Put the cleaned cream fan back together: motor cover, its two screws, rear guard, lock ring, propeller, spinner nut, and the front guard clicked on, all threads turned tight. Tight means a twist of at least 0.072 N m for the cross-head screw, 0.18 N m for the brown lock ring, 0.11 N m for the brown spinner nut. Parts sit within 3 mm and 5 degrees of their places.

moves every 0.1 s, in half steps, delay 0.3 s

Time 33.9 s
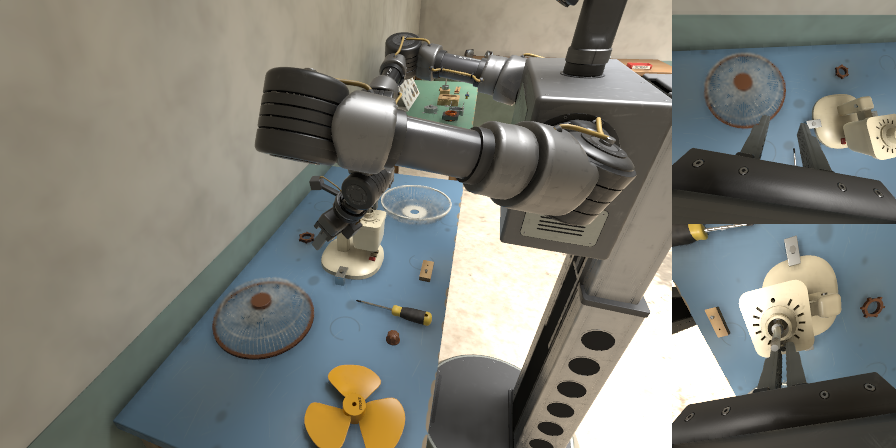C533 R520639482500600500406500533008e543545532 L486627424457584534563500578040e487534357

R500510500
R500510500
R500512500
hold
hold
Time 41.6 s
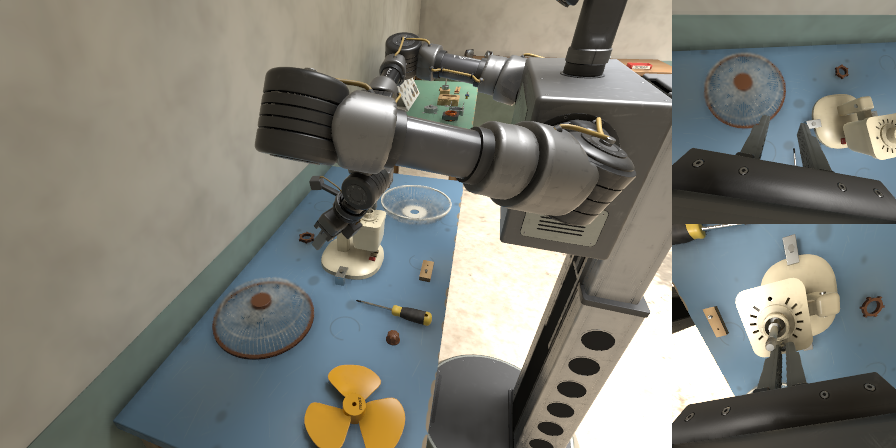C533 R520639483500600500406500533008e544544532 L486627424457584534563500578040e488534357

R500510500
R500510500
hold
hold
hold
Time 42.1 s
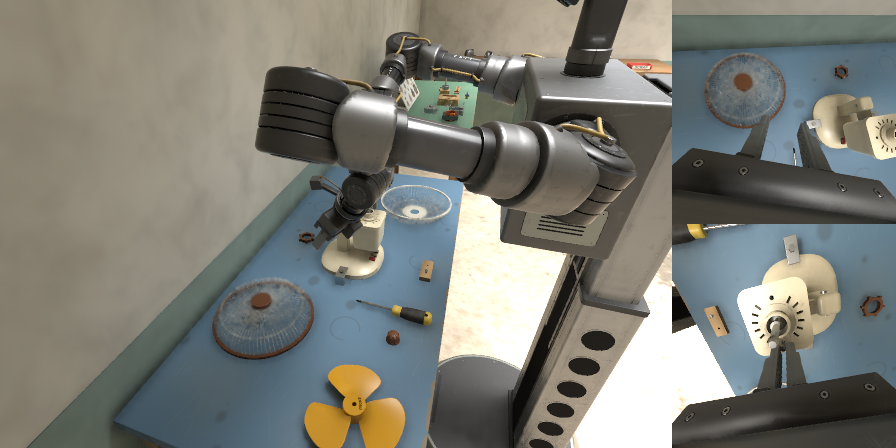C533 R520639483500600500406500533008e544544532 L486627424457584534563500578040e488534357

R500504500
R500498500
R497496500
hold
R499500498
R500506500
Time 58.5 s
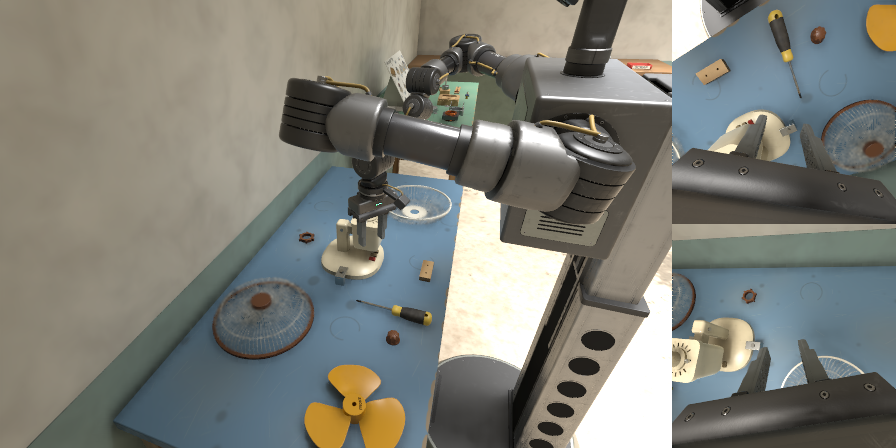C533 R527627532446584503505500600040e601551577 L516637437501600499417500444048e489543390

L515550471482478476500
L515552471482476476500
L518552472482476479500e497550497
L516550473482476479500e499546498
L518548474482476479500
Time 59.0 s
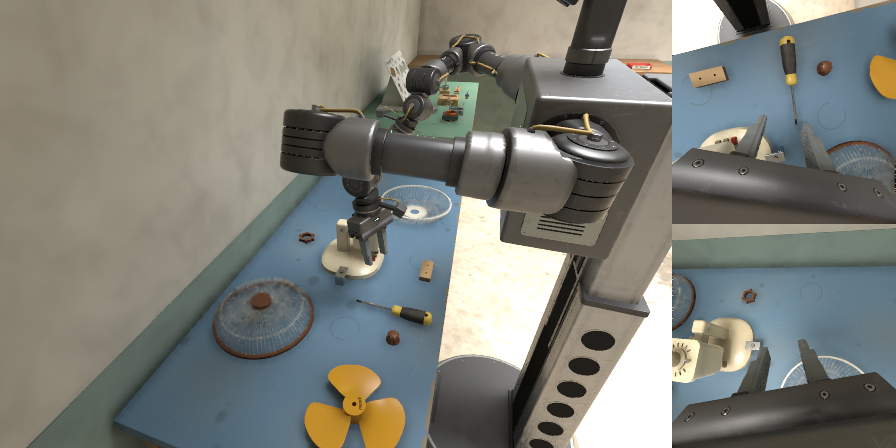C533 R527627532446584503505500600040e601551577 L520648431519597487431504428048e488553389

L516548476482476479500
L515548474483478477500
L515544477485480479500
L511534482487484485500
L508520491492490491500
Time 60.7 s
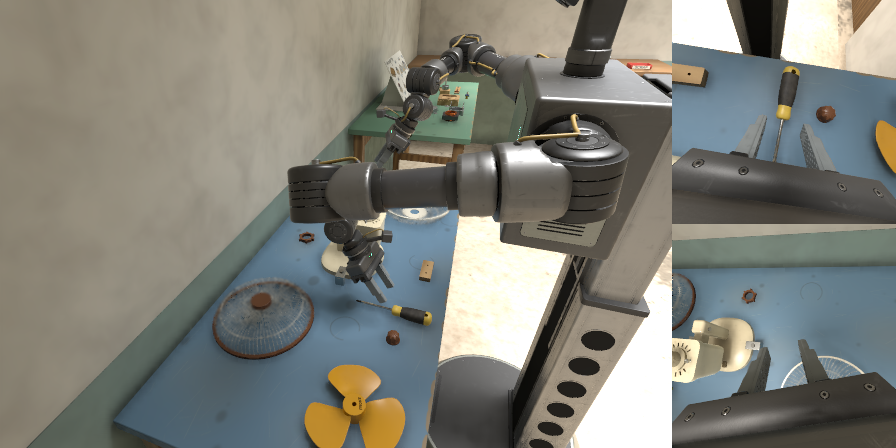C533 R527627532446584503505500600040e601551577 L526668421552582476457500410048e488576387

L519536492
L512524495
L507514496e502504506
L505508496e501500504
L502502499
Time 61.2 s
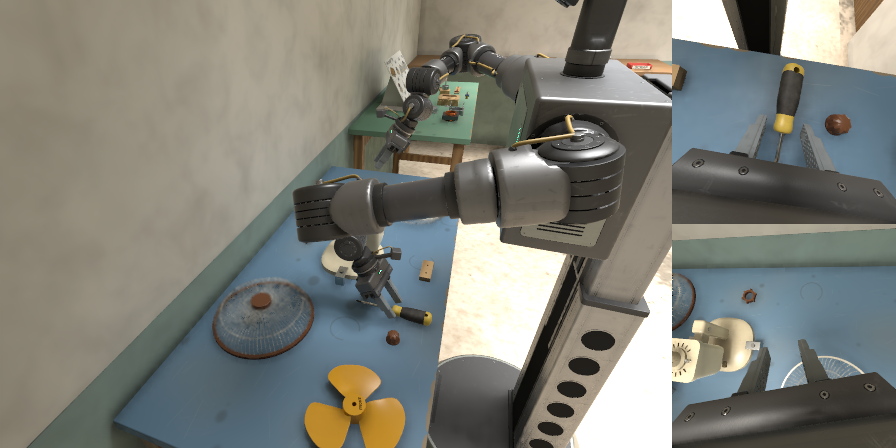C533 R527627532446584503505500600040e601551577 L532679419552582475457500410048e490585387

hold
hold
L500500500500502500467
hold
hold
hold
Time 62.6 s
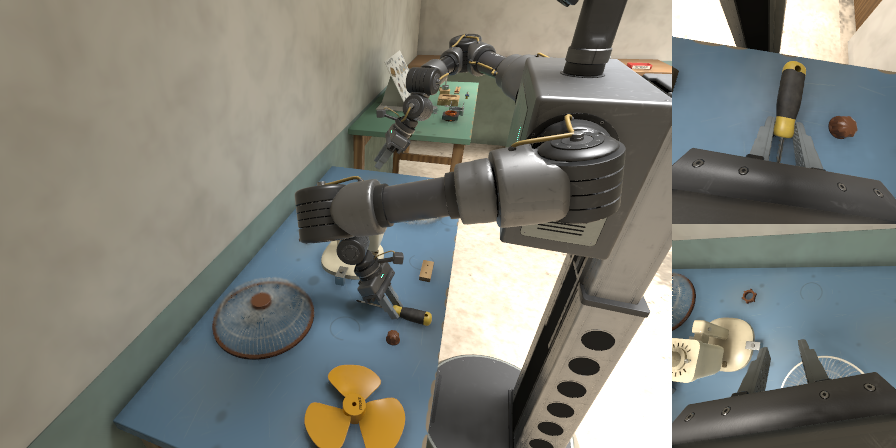C533 R527627532446584503505500600040e601551577 L533681418551582475456500410026e491585388

L497394505534512505500e477422427
L498396507535512504500e483422431
L501414504530510504500
L500438503524514500500
L500468503530542498500
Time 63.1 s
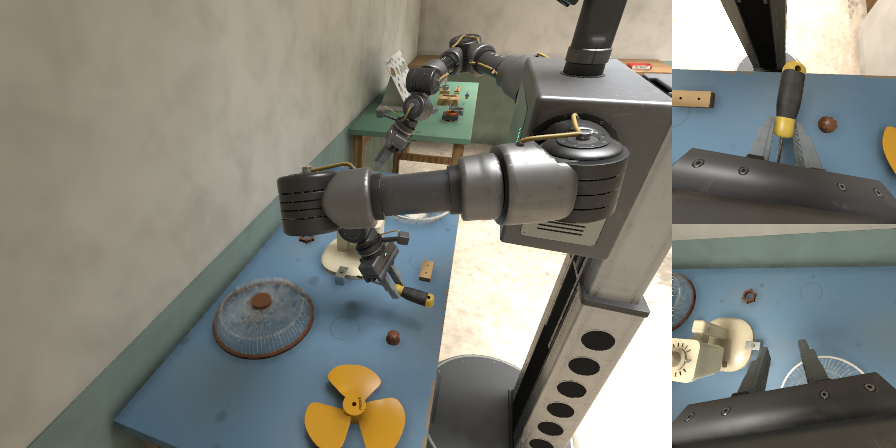C533 R527627532446584503505500600040e601551577 L532661419547587487451514414026e485571375

L500488503540574497500
L500500500547590499500
L500500500547592499500e500486506
L500500500547592499500
L500500500547592499500
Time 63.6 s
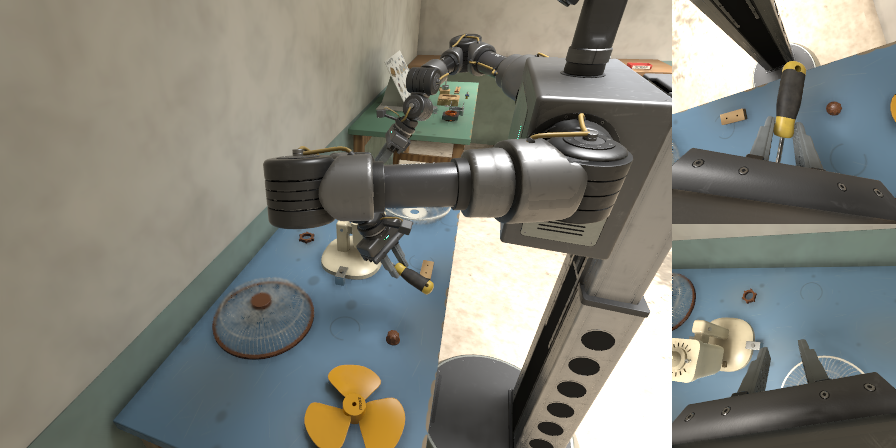C533 R527627532446584503505500600040e601551577 L532647420546589499428536441026e484562366

L500500500547592499500
L500500500547594499500
L500500500547594499500e501486507
L500498500548594498500
L502498499548594498500
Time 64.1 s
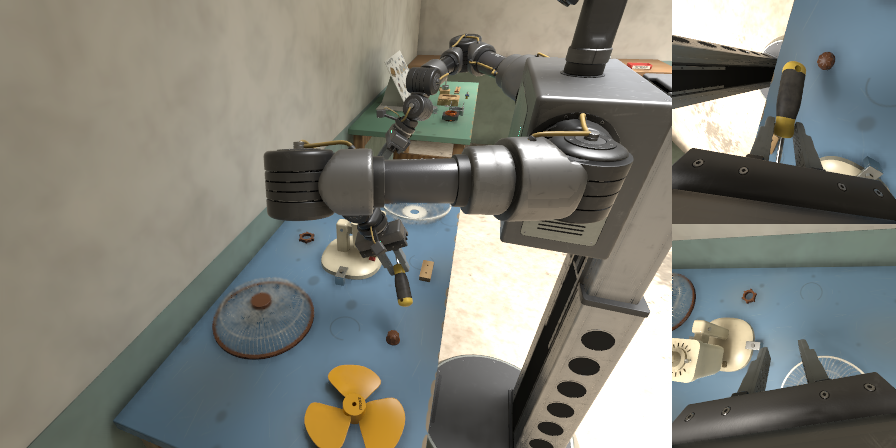C533 R527627532446584503505500600040e601551577 L532647420545589499415544529026e484559367

L499498498548592498500
L499500498547592499500e498490504
L500500500548594501500
L501500502550594500500e500484506
L502502499547592499500
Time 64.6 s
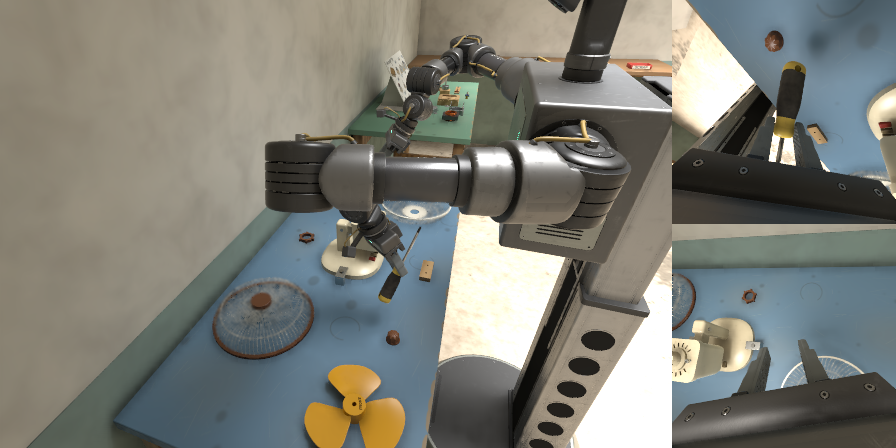C533 R527627532446584503505500600040e601552577 L532647420546589498472516595026e484557368

L500498500547594499500
L500498500547594499500
L500498500548594498500
L500500500548594498500e500488503
L500500500548594498500
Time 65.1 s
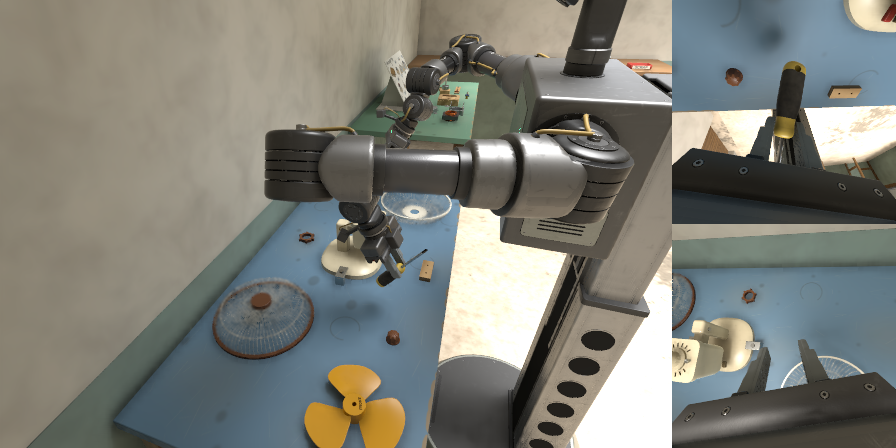C533 R527627532446584503505500600040e601551577 L532647420545589498552475582026e484554369

L500500500548594498500
L500498500547592499500e500488503
R500498497500500500512 L498498501547588499500
R498494489498494501500 L497496508537554500500
R496486477498484501500 L494490518528518499500
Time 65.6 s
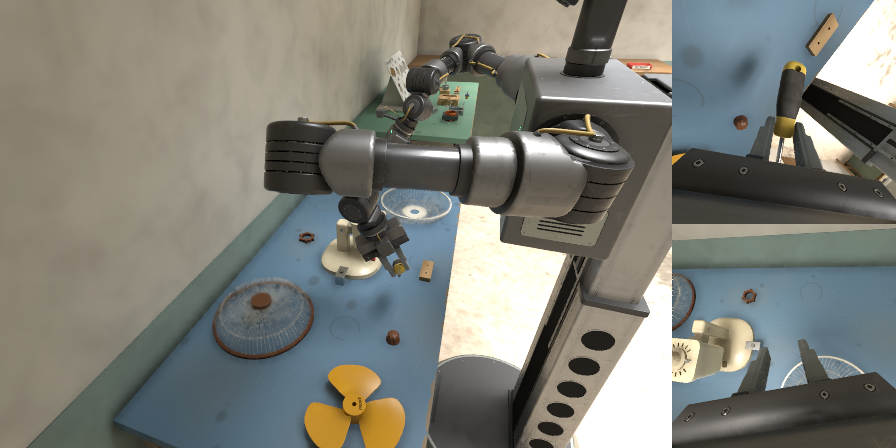C533 R527627532446584503505500600040e601551577 L532647420546589498589454502026e484552370

R496478461498474504500 L488484529527496498500
R494470447498466504500 L486478539533490495500e499510440
R493470443498462504500 L484476543537488494500e502512438
R492468441497462503500 L485474544539488496500e503520436
R494470444495462504500 L484474543539488496500e506530437
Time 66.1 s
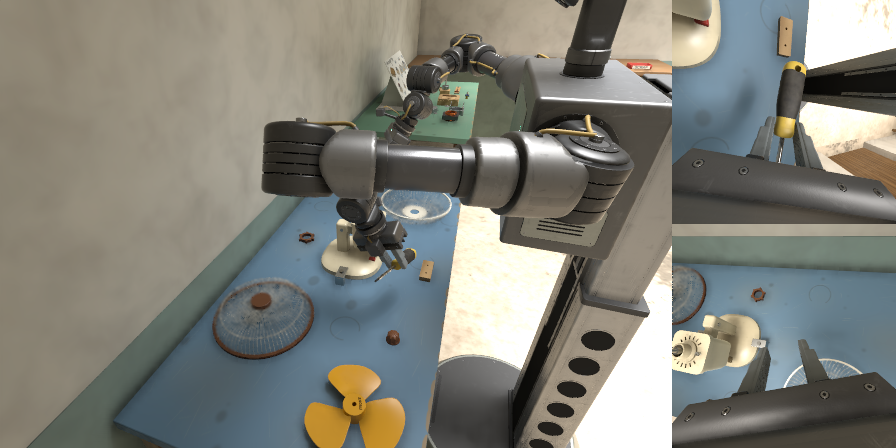C533 R527625527445583496495501600040e602551577 L531645424546588509581462454026e484551365

R494468444495462504500 L482474544539488496500e506534439
R494468444495462504500 L482474544539488496500e507536447
R496468443498462504500 L484474543539488496500e508536454
R496468443497462505500 L481472543539488496500e510540457
R496468443495462504500 L483472541537488494500
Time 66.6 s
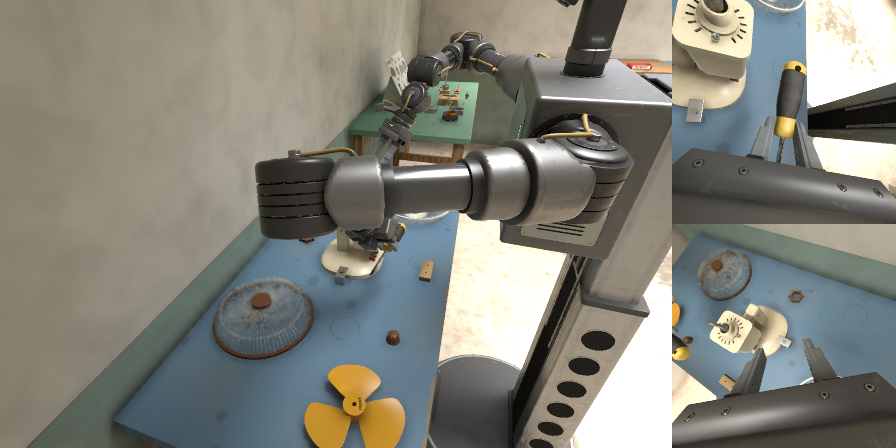C533 R525617513447581475462503592052e600549576 L527639435547577542584475452026e485557350

R496468443495462504500 L483470541537488494500
R497468444497462503500 L483470541539488496500
R497468444498462504500 L481470540539488496500
R497468444497462503500 L481470540539488496500
R497470444495462504500e465480480 L481470540539488496500
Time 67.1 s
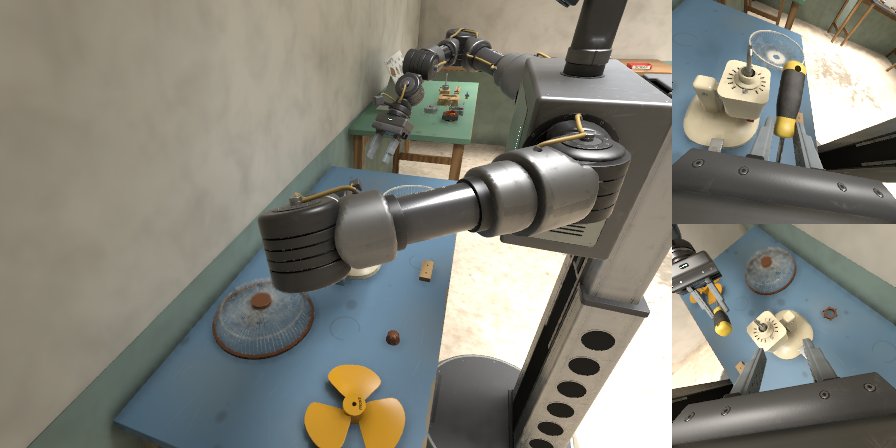C533 R524608498456578456433503574052e595546574 L522632446544556570588487455026e487568339

R498470446495462504500e463480479 L483470538537488494500
R498480449498468504500 L486476530530490495500
R495492451497474503500 L490482522521494497500
R493508458498484501500 L495490512513496500500
R492518472 L498496504
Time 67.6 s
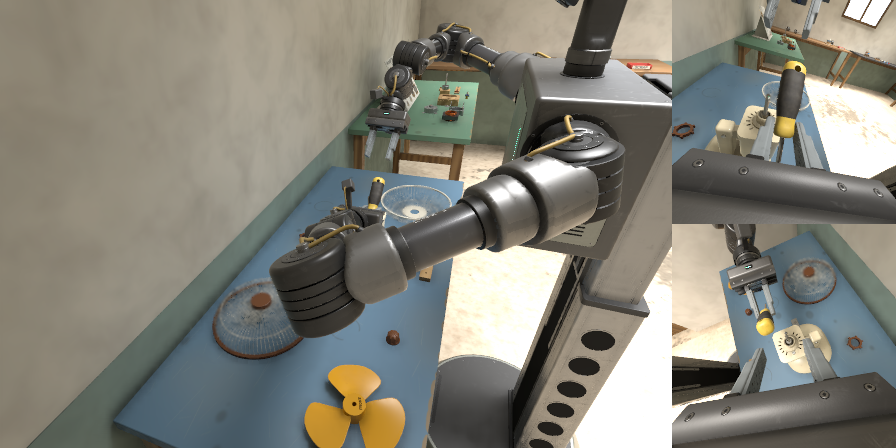C533 R523600484471576442412502547052e585542570 L518624457538527589592497462026e491581336

R495516485
hold
hold
hold
hold
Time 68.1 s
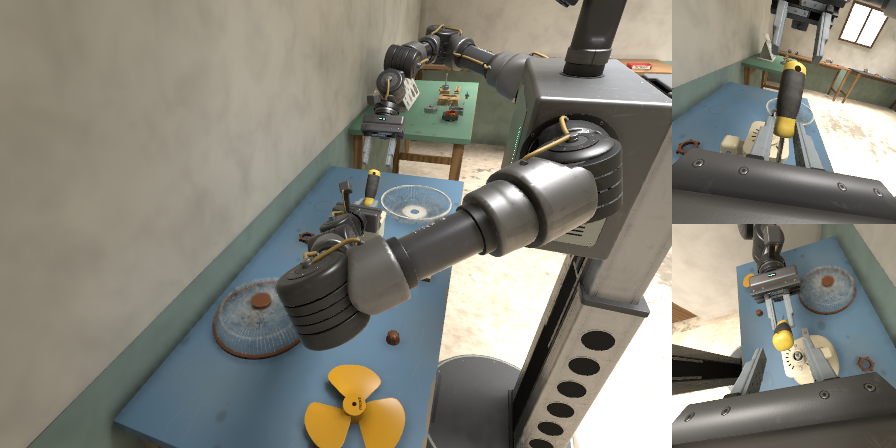C533 R521602474478575438406501535052e577543566 L516622460535517592594500465026e492586336

R498510491
R497522481
R493532474
R491536468
R490540467
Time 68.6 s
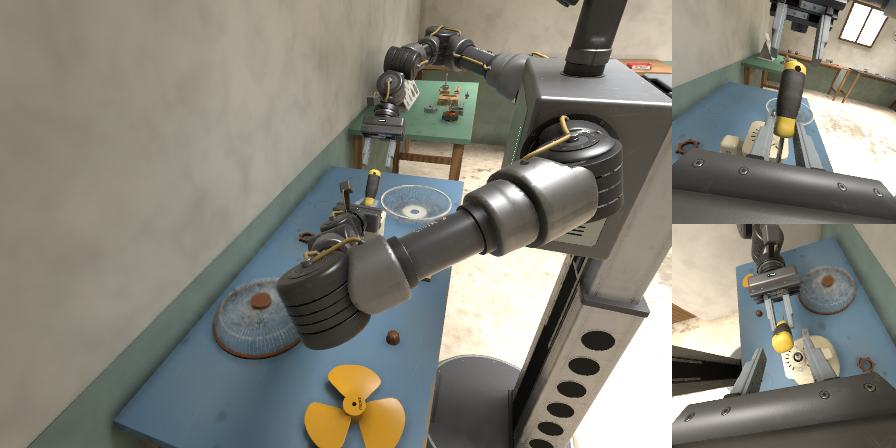C533 R521603473478575438406501535052e576543565 L516622460535518592594500465026e492586336

R490538467
R492530475
R494520484
R498510491
hold
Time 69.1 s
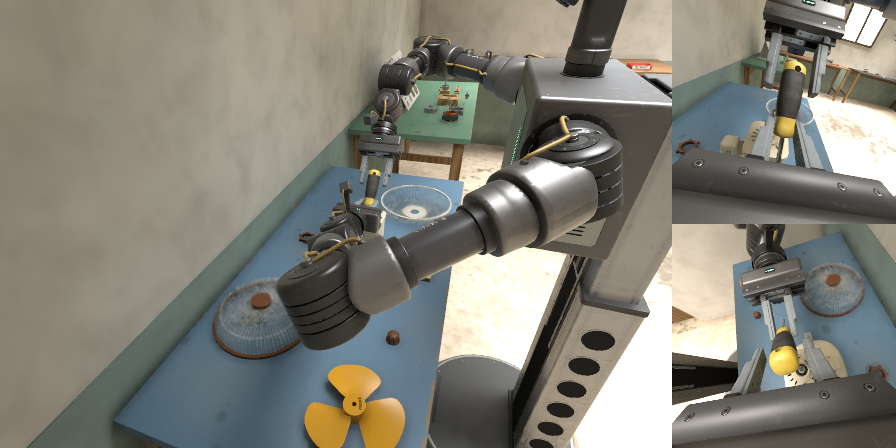C533 R518613465478575438406501535052e568549561 L516622460535518592594500465026e492586336

hold
R501500502500500500468
hold
R500500500
hold
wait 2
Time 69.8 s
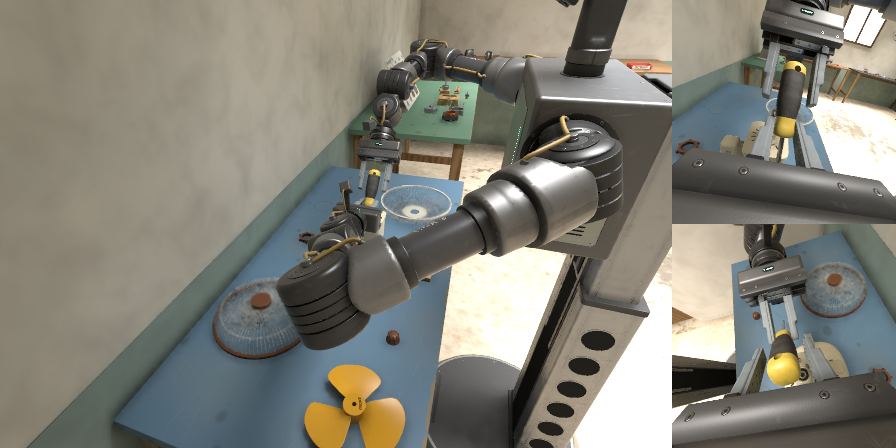C533 R518615464478575438406501535052e566551559 L516622460535518592594500465026e492586336

hold
hold
hold
hold
L500500500500500500524
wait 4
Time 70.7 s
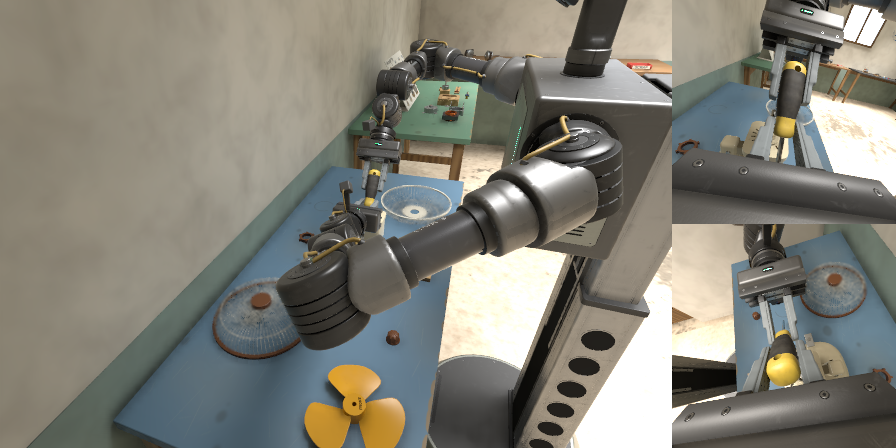C533 R518615464478575438406501535033e566551559 L516622460535518592594500465026e492586336

hold
L499498493
L494496481
L487492464
L479490444
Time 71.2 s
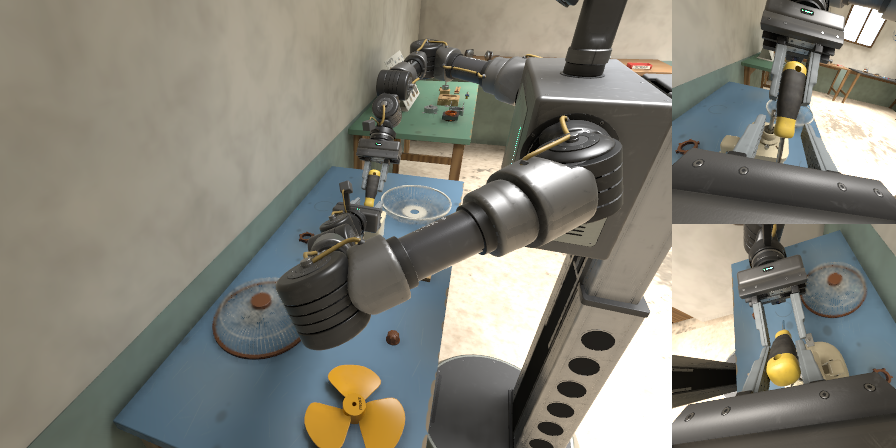C533 R518615464478575438406501535033e566551559 L516622459535518592594500465050e492586336

L474486430e519472439
L472484421e524466432
R500484500 L470484415e529468430
R501460502 L468484414e532468433
R500444500504494502500 L472484424
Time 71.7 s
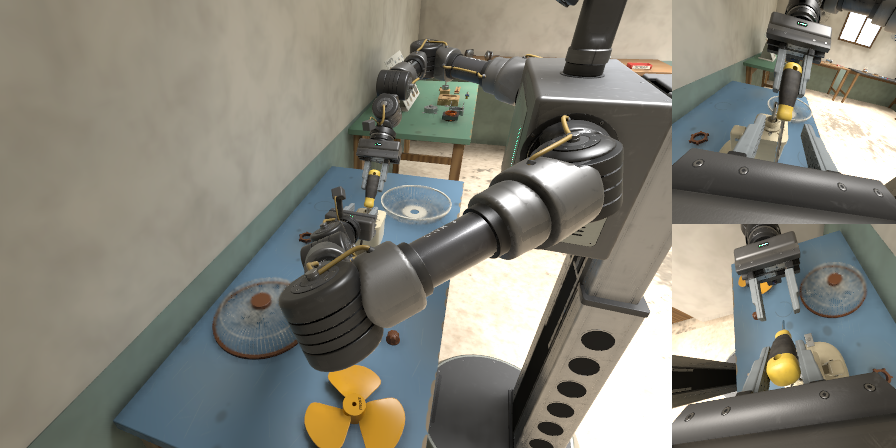C533 R518615464478575438406501535033e566551559 L511619447535518592594500465050e495582326

R500448500510486502500 L479488442
R498462501515478503500e485442473 L487494466
R497478503520472504500 L494498487
R497484503522468505500
R497488503525468505500
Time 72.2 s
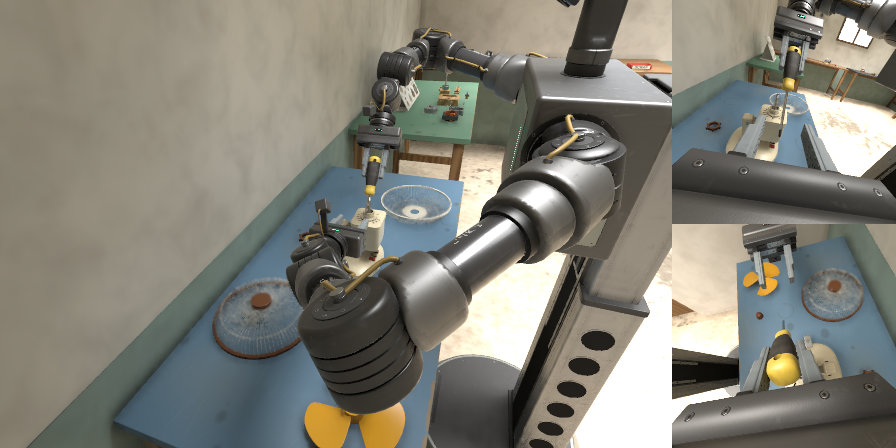C533 R518605464481578440404499529033e566544558 L504616428535518592594500465050e502574310

R497486503525470505500
R498486501522470505500
R497486503522468505500
R495488504522468505500
R495486504525468505500
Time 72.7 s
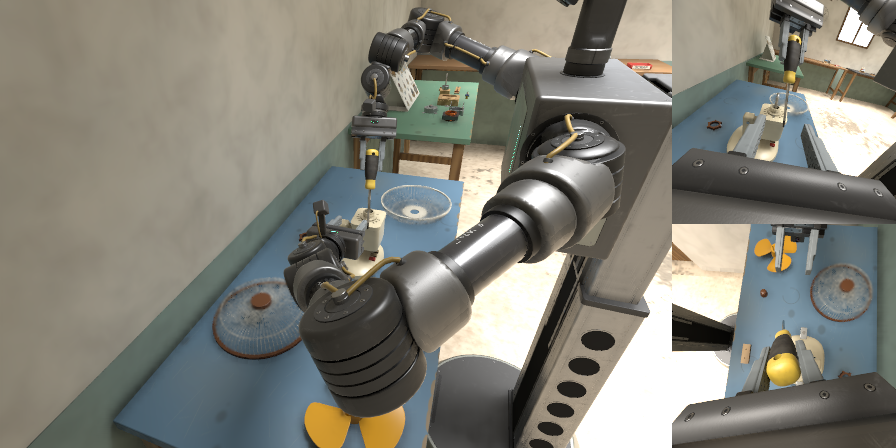C533 R517601465492588454400492501033e560530548 L504616427535518592594500465050e503574308

R497486503525470505500
R497486503522470505500
R497486505522468505500
R495484507522468505500
R494484505525470505500
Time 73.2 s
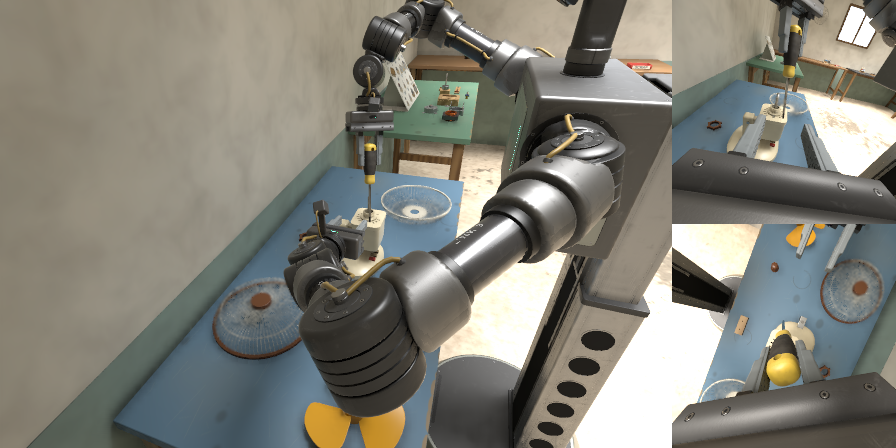C533 R516597465500596472405491471033e555518535 L504616427535518592594500465050e503574308

R494486502522470505500
R494492502521472503500
R495506504517478504500
R498526504510486502500e492498472
R500536503504494502500e490510488
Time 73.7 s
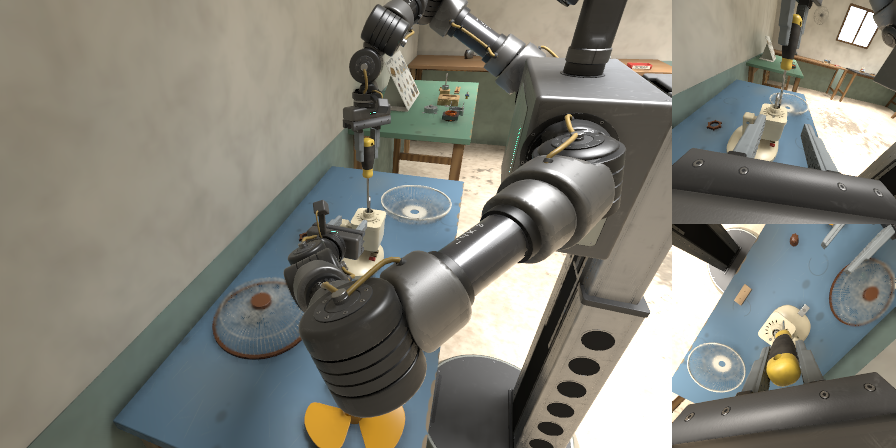C533 R515594467501600493417497444033e552508520 L504616427535518592594500465050e503574308

R500534500
R500522500500500500500
R503510500
hold
hold
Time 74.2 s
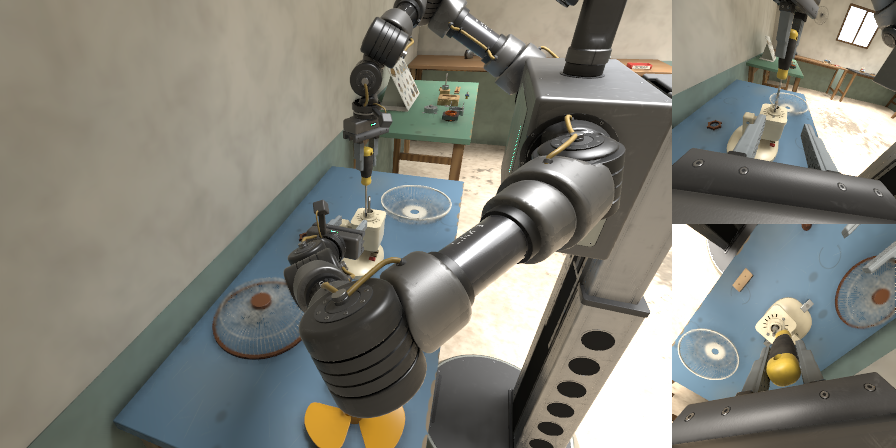C533 R514600467500600500422500437033e550508514 L504616428535518592594500465050e503574308

hold
R502502499
R500506497
R500510497
R502512499
R503512500
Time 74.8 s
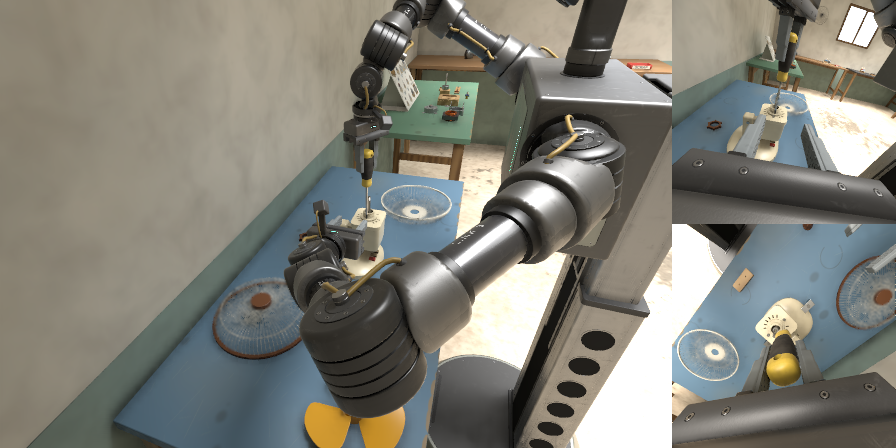C533 R514601467500600500422500437033e549509514 L504616427535518592594500465050e503574308

R503512500500508500500
R503512500499544498500
R501512502499586498500
R501512502497608497500
R501512502497614497500
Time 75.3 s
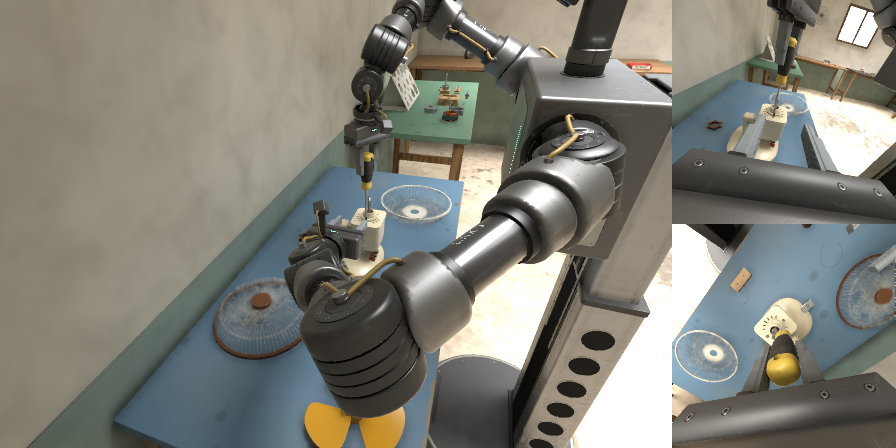C533 R514603467499600500421499439033e549510514 L504615427535518592594500465050e503574308

R500512500499614498500
R502512499499616498500e491522508
R502512499499614498500e498504501
R500512500497614500500e500502503
R500512500497614500500e495514507
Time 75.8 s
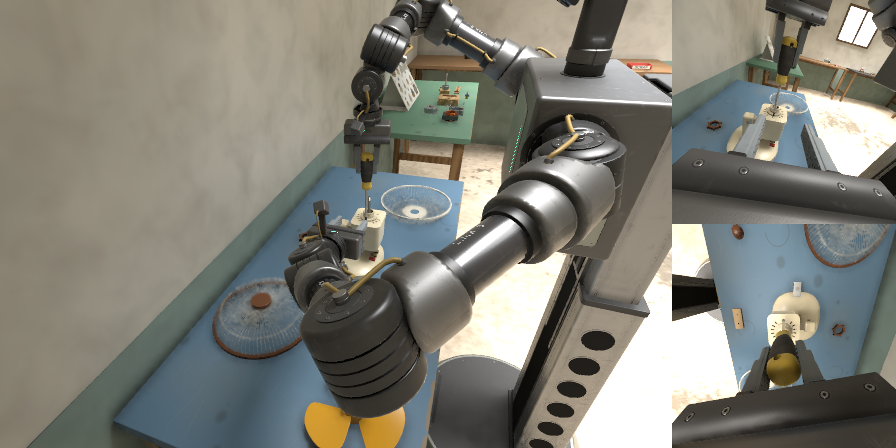C533 R515603467500600501402499522033e547515516 L504616427535518592594500465050e503574308

R500512500497614500500e497510505
R499512498499614498500e498504501
R499512498499614498500e495510504
R499512498500614500500e494514505
R500510500498614501500e498504504
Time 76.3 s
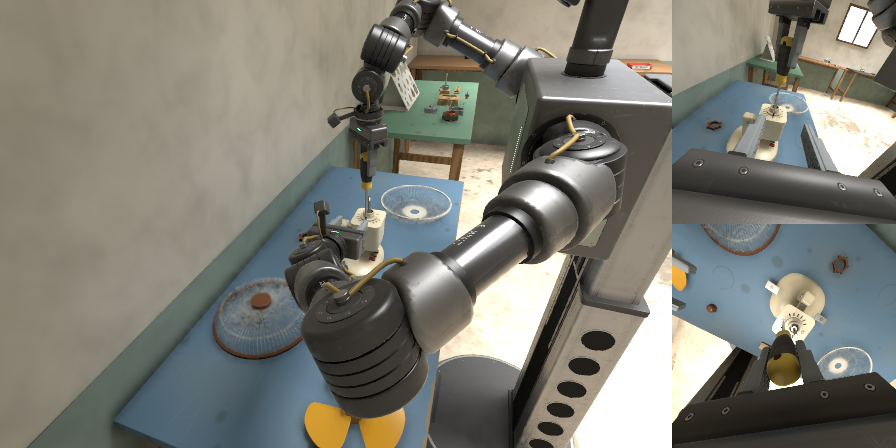C533 R515603467500600500467500594033e547515516 L504615427535518592594500465050e503574308

R498510501498614501500e498506504
R498510501500614500500e497508503
R497510500500614500500e499502498
R497510500500614500500e497504500
R498510501500616500500e494512502
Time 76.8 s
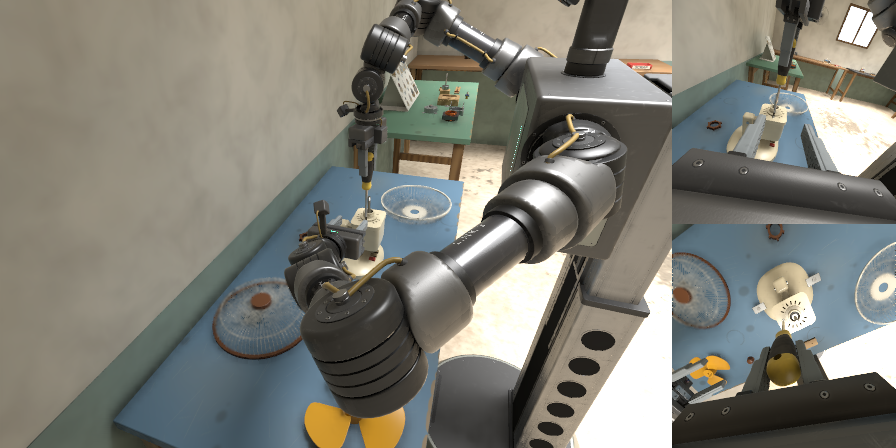C533 R515603467500600500562500578033e547515516 L504615427535518592594500465050e503574308

R498510501500616500500e497504500
R498510501500614500500e499502498
R498510501500614500500e496510501
R498510501502616499500e497506500
R498510504500616497500e499502498
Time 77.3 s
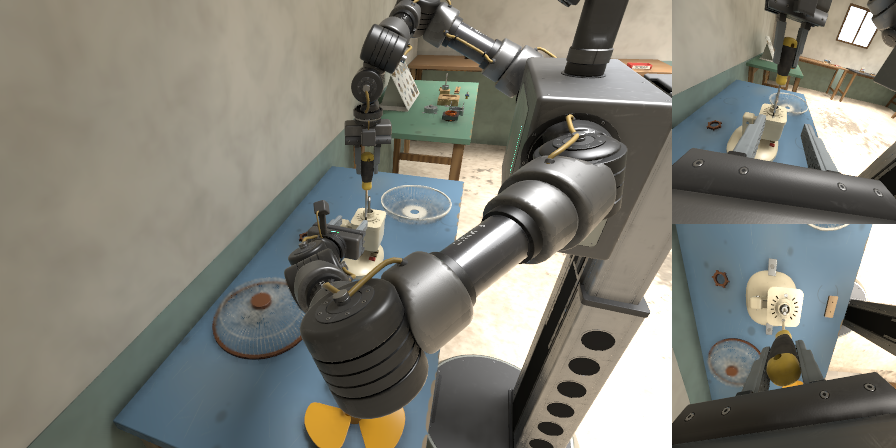C533 R515603466500600500599500489033e546515516 L504615427535518592594500465050e503574308

R500510503499612498500e497508503
R500510503500606500500e492518507
R501510502502570499500e493516504
Re494510502
R501510502500506497500
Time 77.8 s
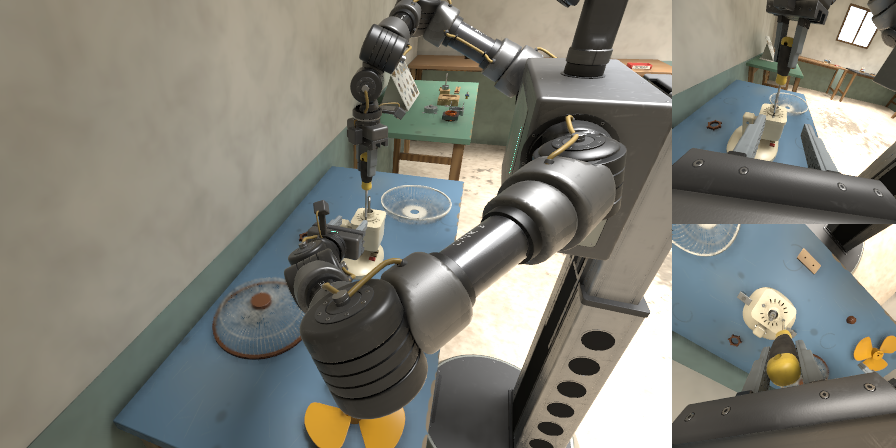C533 R514603466500600499544500410033e547515517 L504615427535518592594500465050e503574308

hold
hold
R501500502
R501494502499492498500
R500492500499456498500 L500500500
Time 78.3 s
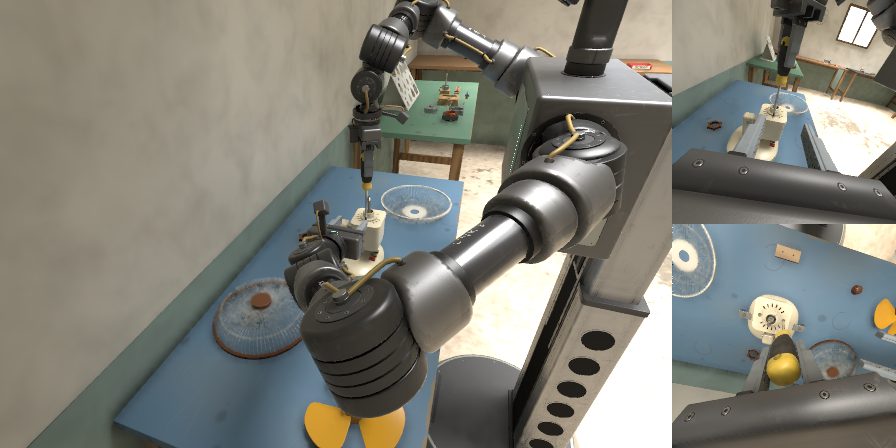C533 R514603466500600500514500401033e546517517 L504615427535518592594500465050e503574308

R500494500500414500500e508480491
R502496499501392502500
R502498499501386502500
R500500500500386500500
R501500502500386500500e511478491
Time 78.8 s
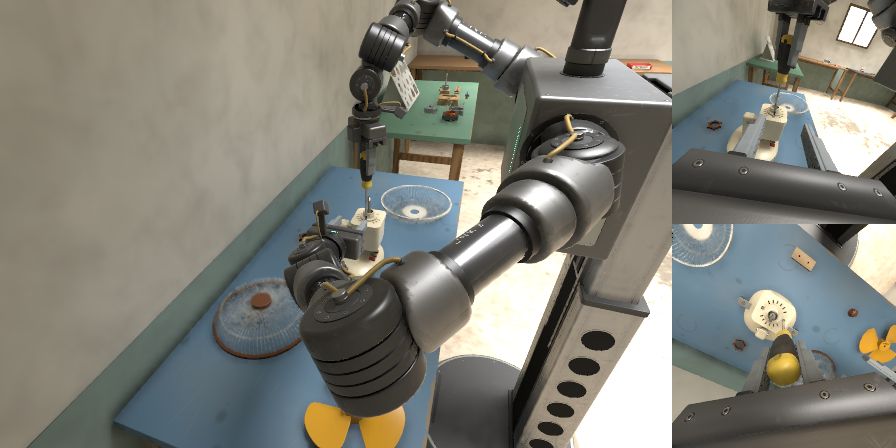C533 R514602467500600500552499415033e547515516 L504616428535518592594500465050e503574308

R501500502500386500500
R501498502500384500500
R502498499500386500500
R500498500498386501500e511478488
R500500500498386501500
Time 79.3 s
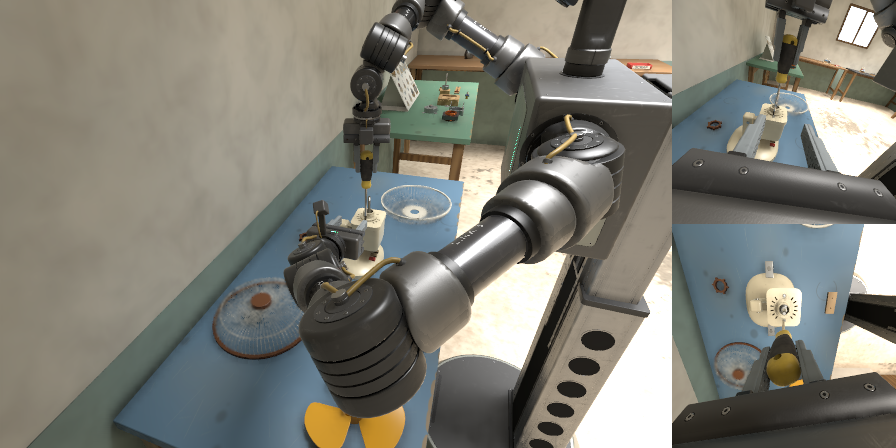C533 R514602467500600500600500500033e549510514 L504616427535518592594500465050e503574308

R501500502500386500500
R501500502500384500500
R501500502500384500500e510480487
R500498500498384501500
R500498500498386501500
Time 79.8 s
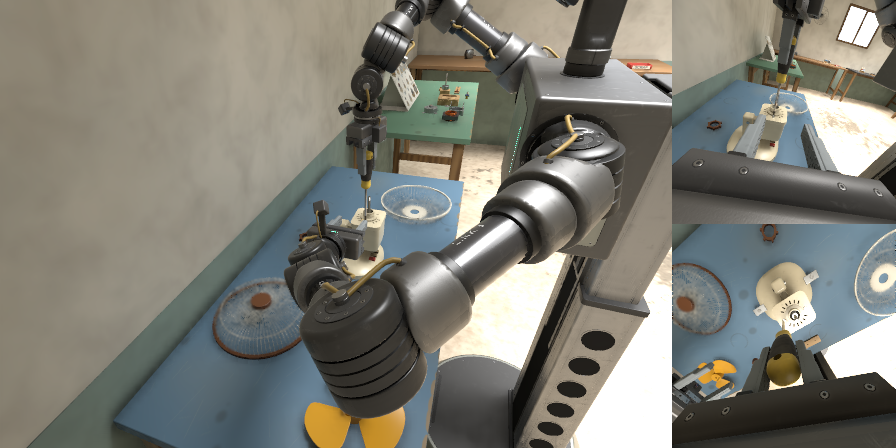C533 R515602467500600500552500585033e551505511 L504616427535518592594500465050e503574308

R500500500498386501500e510482484
R500500500500386500500
R500498500500386500500
R500498500500384500500
R501500502500386500500e510484481
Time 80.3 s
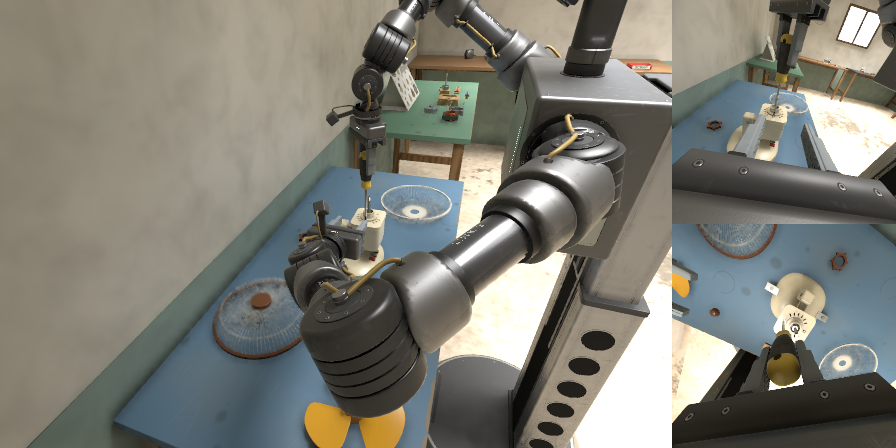C533 R514602467500600499454501589033e553501507 L504616427535518592594500465050e503574308

R501500502498386501500
R500498500498386501500e503496497
R500500500500392500500
R498506501500430500500
R498512501500480500500
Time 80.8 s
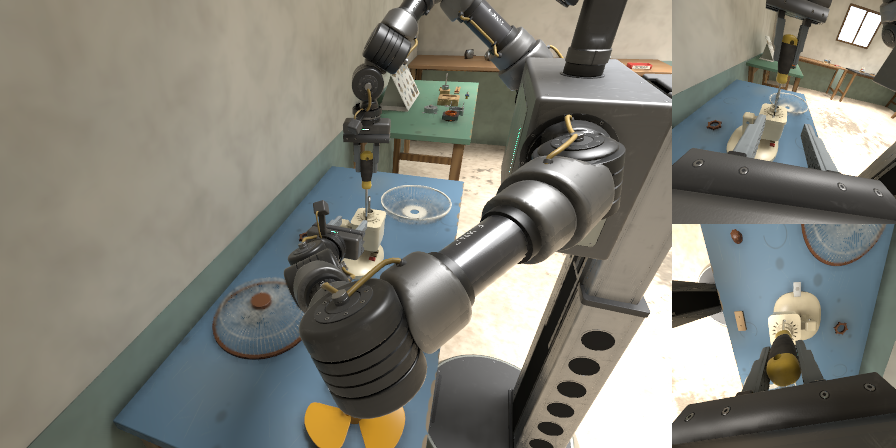C533 R514602467500600500400500507033e555497503 L504616427535518592594500465050e503574308

R502510499500542500500
R503506497500586500500
R502506499497610500500
R500506500497616500500
R500506500497618500500e490520522
